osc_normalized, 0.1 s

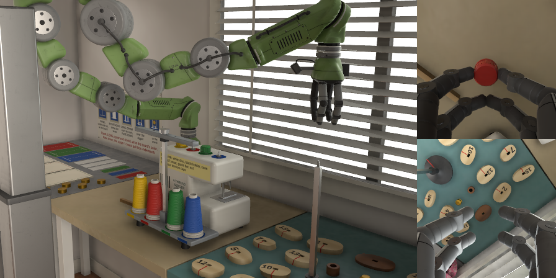R 465 -587 391, 0 0 -100, 66 75 0, 30, tips 19 -23 147, 18 23 146, -18 23 146, -18 -23 146. L 579 75 67, 1 0 -100, 73 -69 0, 25, tips 18 19 146, 18 -21 146, -18 -6 141, -18 6 141. Base. Camera -578 -1281 606, 66 72 -22, 73 -68 1

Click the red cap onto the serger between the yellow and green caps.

[0.000, 0.000, 0.000, 0.000, 0.000, 0.000, 0.53, 0.000, 0.000, 0.000, 0.000, 0.000, 0.000, 0.000, 0.000, 0.000, 0.000, 0.000, 0.000, -0.024, -0.069, 0.117, 0.000, 0.012, 0.051, 0.84, 0.000, 0.000, 0.000, 0.000, 0.000, 0.000, 0.000, 0.000, 0.000, 0.000, 0.000, 0.000, 0.000, 0.000, 0.000]
